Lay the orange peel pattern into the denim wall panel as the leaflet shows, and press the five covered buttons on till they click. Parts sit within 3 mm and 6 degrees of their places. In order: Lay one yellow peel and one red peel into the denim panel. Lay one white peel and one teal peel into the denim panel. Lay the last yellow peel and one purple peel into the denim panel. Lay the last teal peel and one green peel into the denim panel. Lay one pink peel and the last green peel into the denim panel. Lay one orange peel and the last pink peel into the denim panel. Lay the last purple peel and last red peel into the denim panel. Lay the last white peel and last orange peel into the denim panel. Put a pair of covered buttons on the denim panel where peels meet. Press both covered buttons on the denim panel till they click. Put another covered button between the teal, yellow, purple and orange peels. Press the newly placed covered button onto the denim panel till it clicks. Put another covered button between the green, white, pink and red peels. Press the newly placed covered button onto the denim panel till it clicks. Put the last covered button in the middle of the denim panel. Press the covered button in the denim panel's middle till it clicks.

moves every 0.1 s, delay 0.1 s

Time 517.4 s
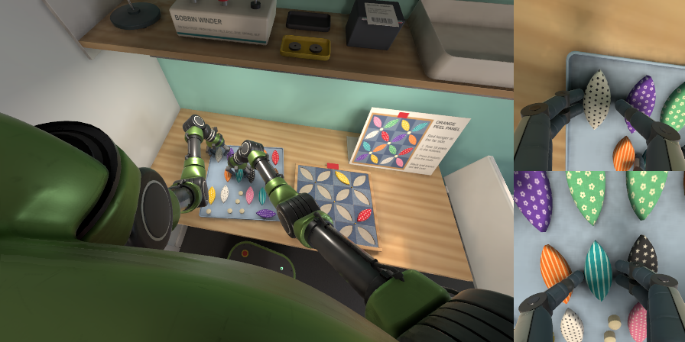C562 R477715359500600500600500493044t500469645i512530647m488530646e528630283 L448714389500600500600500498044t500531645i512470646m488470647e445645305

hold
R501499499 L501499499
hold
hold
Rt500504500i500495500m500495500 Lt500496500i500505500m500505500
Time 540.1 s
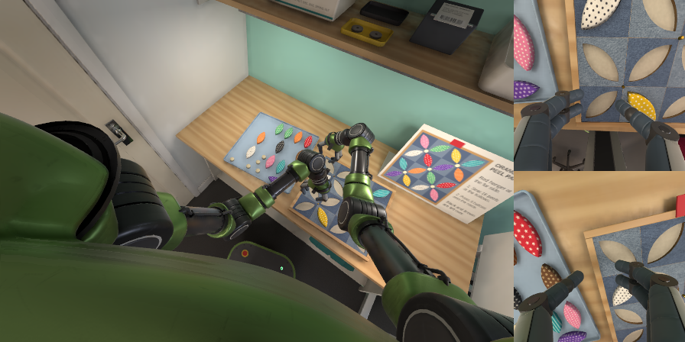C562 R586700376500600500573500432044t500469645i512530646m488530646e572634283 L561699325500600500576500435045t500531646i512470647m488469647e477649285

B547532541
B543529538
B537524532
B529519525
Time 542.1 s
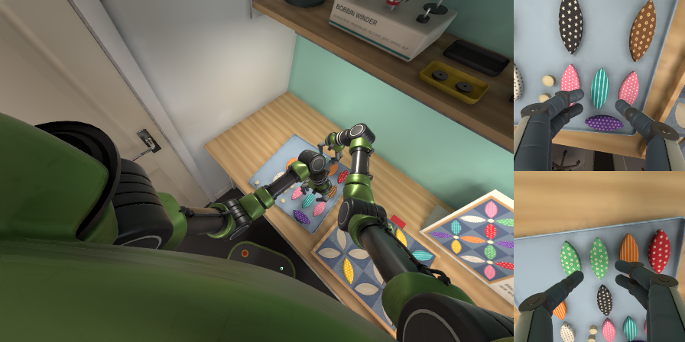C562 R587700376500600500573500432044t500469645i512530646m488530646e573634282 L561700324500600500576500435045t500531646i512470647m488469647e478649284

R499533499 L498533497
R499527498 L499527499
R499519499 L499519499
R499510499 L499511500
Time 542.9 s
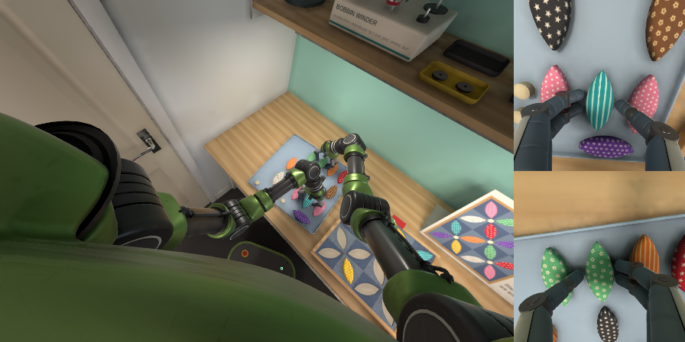C562 R586715376500600500572500431044t500469645i512530646m488530646e574631286 L561715323500600500576500435045t500531646i512470647m488469647e478649284

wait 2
Rt500504500i500496500m500496500 Lt500494500i500505500m500505500
hold
Rt500504500i500495500m500495500 Li500505500m500505500
Rt500504500i500495500m500495500 Li500501500m500501500
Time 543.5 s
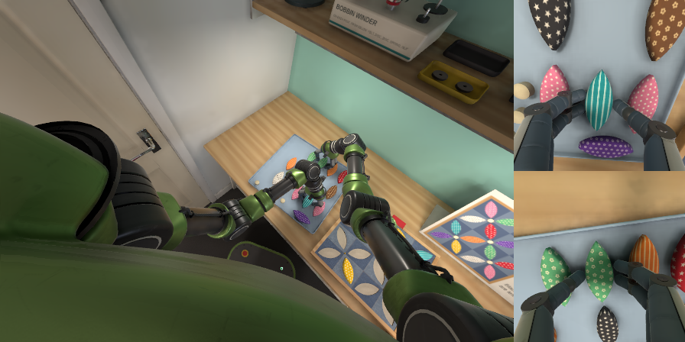C562 R587715376500600500572500431039t500472645i512528646m488528646e574630286 L561715323500600500576500435037t500527646i512473647m488473647e478649284

Rt500501500i500499500m500499500 Lt500492498i500505499m500505499
Rt500510497i500492498m500491498 Lt500486495i500510497m500510497
Rt500520493i500485496m500484496 Lt500484495i500512497m500512497
Rt500521492i500483495m500482495 Lt500486496i500513497
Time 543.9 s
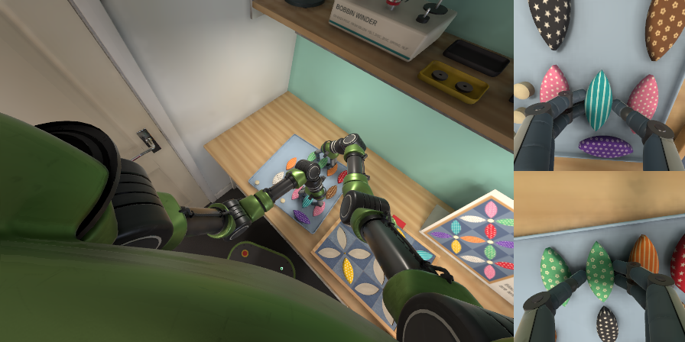C562 R587715376500600500572500431034t500475645i512526646m488526646e574630286 L561715323500600500576500435033t500524645i512474646m488474646e478649284

R499494499t500516495i500485496m500485496 L499494499t500488496i500512497
R499485499i500484496m500484496 L499485499m500511497
R501474495500503500500i500485496m500485496 L497475501500493500500t500489497i500511498
R504467487500510500500t500515495 L494468503500481500500m500510498
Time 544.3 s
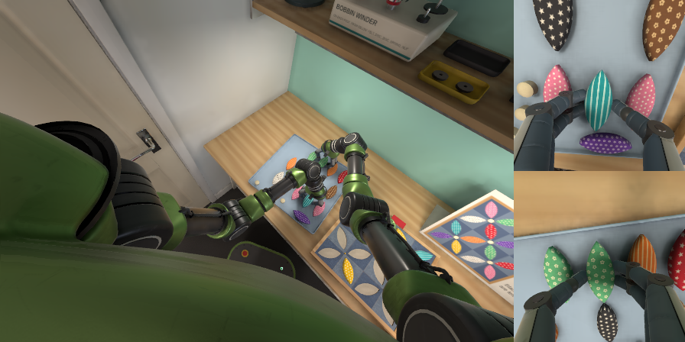C562 R586712376500600500572500431032t500476644i512525646m488526646e573631285 L561712323500600500576500435033t500524645i512474646m488474646e477649284

R508467477500518500500t500515495i500487496m500487496 L489468506500466500500i500510497
R511472470500524500500t500514496m500487497 L487472508500455500500t500490497m500509498
R512480466500527500500 L485480509500449500500
R513487466500528500500t500513496m500488497 L485488510500447500500t500491498i500509498
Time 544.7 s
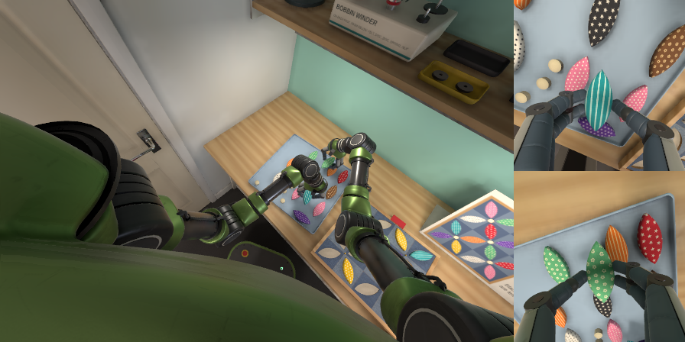C562 R590702368500600500556500417033t500476644i512525646m488526646e571640274 L557702326500600500596500472033t500525645i512475646m488474647e472651280

R512494470500524500500i500488497 L486494508500453500500
R509497478500518500500 L490497506500466499500
R504499487500511500500 L494498503501480499500
R501499494 L497499501501490500500
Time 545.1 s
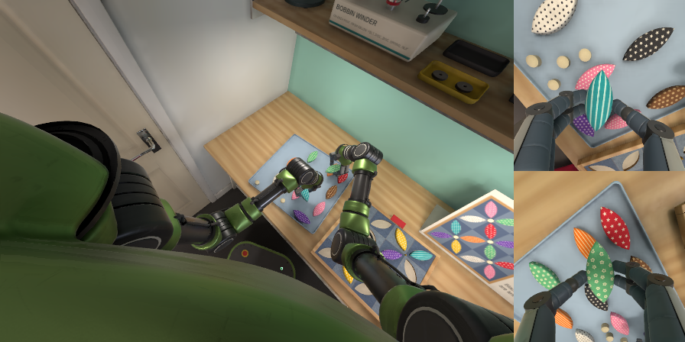C562 R594699359500600501531501405033t500476644i512525646m488526646e568647262 L553699329500600500597500523033t500525645i512475647m488475647e466653276

Li500508498m500507498
R500499499t500512496i500489497m500489497
hold
Li500507498
B498498496
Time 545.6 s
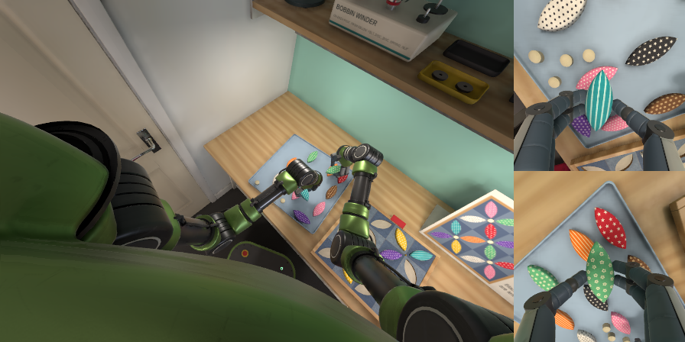C562 R594700358500600500528501404033t500476644i512525646m488526646e568647260 L553699329500600500596500529033t500525645i512475647m488475646e465653275

B494493483
B487485466
R501499497500500500500 B481478451
B477474441
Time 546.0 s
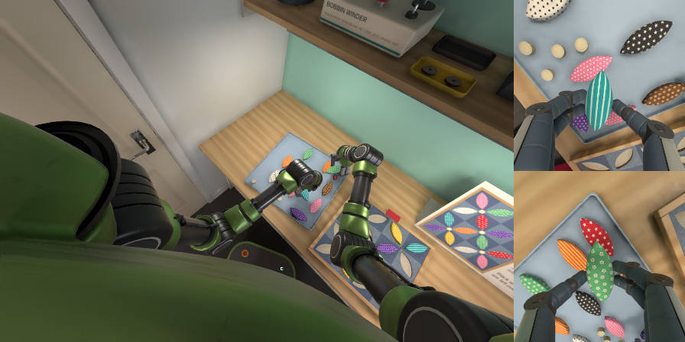C563 R595700357500600500529500404033t500476644i512525646m488526646e569647258 L553699328501600500596500529033t500525645i512475647m488475646e467653272

B475472436
B475473437
L498500501 B478476444
B483482456
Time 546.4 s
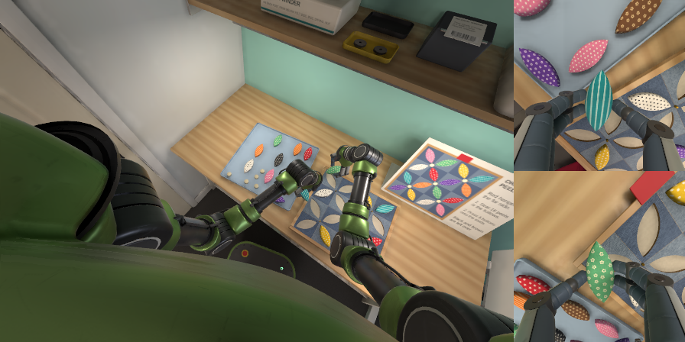C562 R593700358500600500529500404033t500476644i512525646m488526646e566647261 L552699329500600500596500529033t500525645i512475647m488475646e464653275

B490489472
R497499502
hold
hold
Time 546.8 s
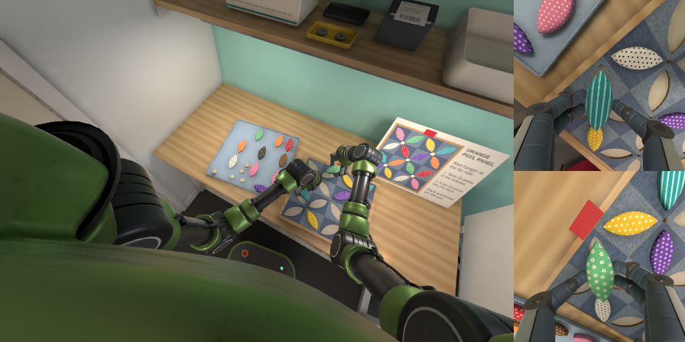C562 R593700359500600500529500404033t500476644i512525646m488526646e567647262 L552699330500600501596500529033t500525645i512475647m488475646e464653277

hold
hold
hold
hold
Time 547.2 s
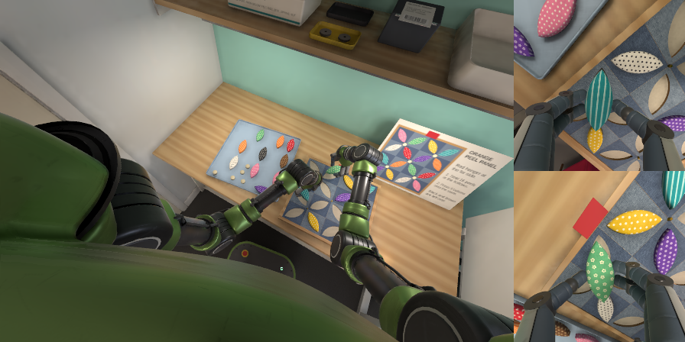C562 R594700358500600500529500404033t500476644i512525646m488526646e568647260 L553699329500600500596500529033t500525645i512475647m488475646e466653274

hold
hold
R499509501501501495500 L500509500505500501500
R500519501503502491500 L500519499509500502500
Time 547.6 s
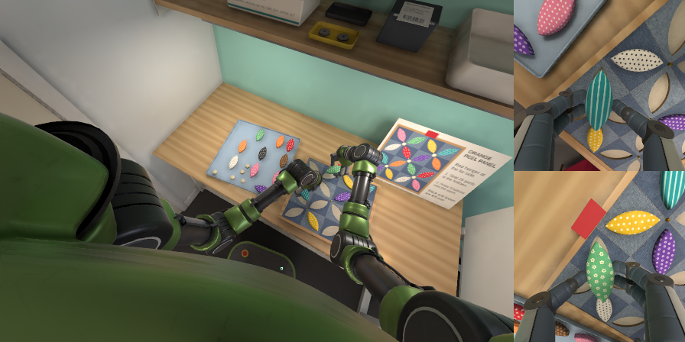C562 R594700358500600500529500404033t500476644i512525646m488526646e568647260 L553699329500600500596500529033t500525645i512475647m488475646e465653275

R500526500503501491500 L500526498509499503500
R500525499502501494500 L500526498506499502500
R500521499 L500521499
R499515500 L500516500
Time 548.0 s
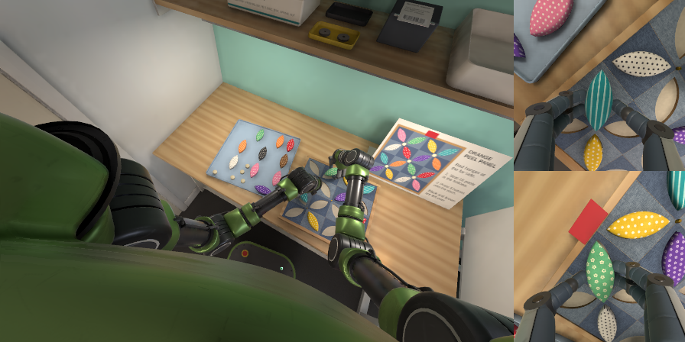C562 R595707358509600502527500404033t500476644i512525646m488526646e566648259 L553707330497600509596500529033t500525645i512475647m488475646e465653273

R499508500 L499509500
L499504499
R498501498 L499501497
R497500498 L500500496
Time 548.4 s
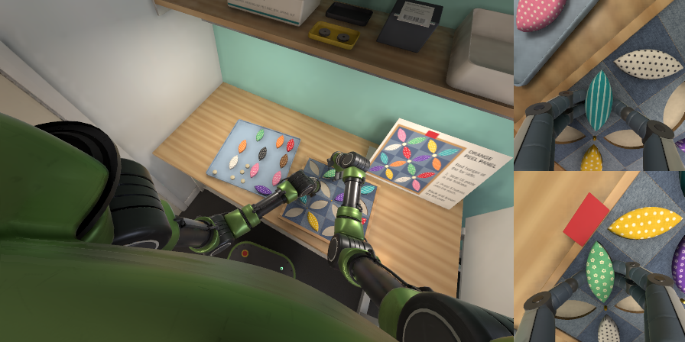C562 R594712358510600502527500404033t500476644i512525646m488526646e565648258 L553711329497599510596500530033t500525645i512475647m488475646e464653273

hold
R498499499
Ri500488497m500488497
hold
Lt500491498i500509498
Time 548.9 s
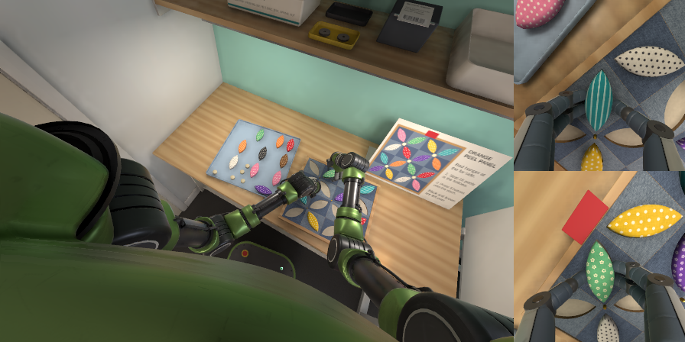C562 R594712358510599503527500404033t500476644i512525646m488526646e565648258 L553712329497599510596500530033t500525645i512475647m488475646e464653273

Rt500510498i500491498m500491498 Lt500493498i500506498m500506498
R499500500t500503499i500497499m500497499 L499500499t500498500i500502500m500502500
Rt500499500i500501500m500501500 Lt500501500i500499500m500499500
Rt500498500i500502500m500502500 Lt500502500i500498500m500498500
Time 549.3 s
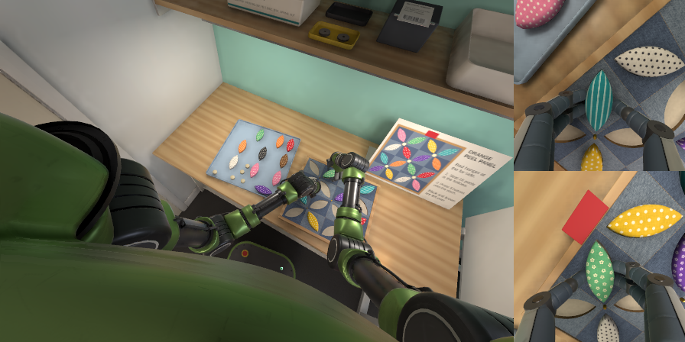C562 R594712358510599503527500404034t500475645i512525646m488526646e565648258 L553712329497599510596500530034t500526646i512474647m488474646e464653273

R499498499t500497500i500503500m500503500 L499498499t500503500i500496500m500496500
R499491499500500501500i500503500m500503500 L499491500498500499500t500503500i500496500m500495500
R497483501499498503500t500498500m500503500 L499483500496502499500t500504500
R488476509498491505500t500498500i500502500 L497476498495512499500m500498500
